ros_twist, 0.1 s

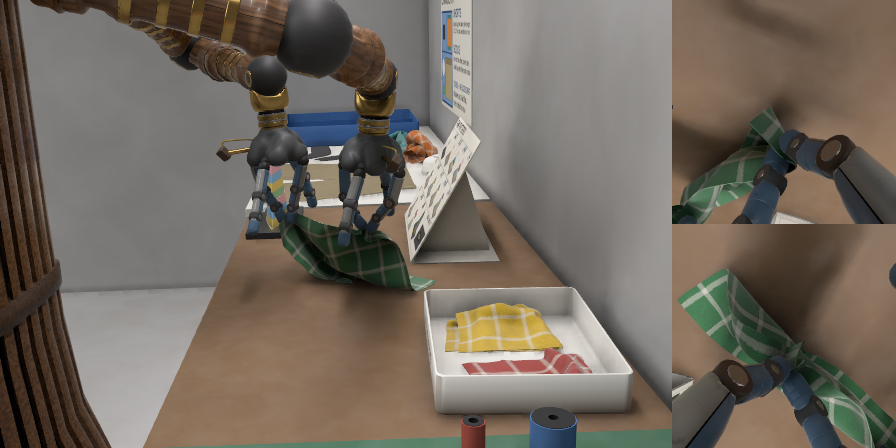R 569 238 136, -8 3 -100, -92 38 9, 0, tips 0 -6 179, 116 0 177, -1 12 179, -115 0 177. L 399 309 142, 8 -3 -100, -91 40 -9, 0, tips 0 8 181, 127 0 173, -3 -9 183, -116 0 177. Base. Camera 588 -1220 522, -5 97 -26, 100 5 -4

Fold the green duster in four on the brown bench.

right_twist: {linear: {x: -0.028, y: 0.089, z: 0.014}, angular: {x: -0.01, y: 0.02, z: 0.44}}
right_gripper: {position: 0.000}
right_thumb: {thumb_x: 0.000, thumb_y: 0.000, thumb_z: 0.000}
right_index: {index_x: 0.000, index_y: 0.000, index_z: 0.000}
right_middle: {middle_x: 0.000, middle_y: 0.000, middle_z: 0.000}
right_ring: {ring_x: 0.000, ring_y: 0.000, ring_z: 0.000}
left_twist: {linear: {x: -0.059, y: 0.010, z: 0.006}, angular: {x: -0.01, y: -0.01, z: 0.48}}
left_gripper: {position: 0.000}
left_thumb: {thumb_x: 0.000, thumb_y: 0.000, thumb_z: 0.000}
left_index: {index_x: 0.000, index_y: 0.000, index_z: 0.000}
left_middle: {middle_x: 0.000, middle_y: 0.000, middle_z: 0.000}
left_ring: {ring_x: 0.000, ring_y: 0.000, ring_z: 0.000}
cmd_vel: {linear: {x: 0.000, y: 0.000}, angular: {z: 0.00}}
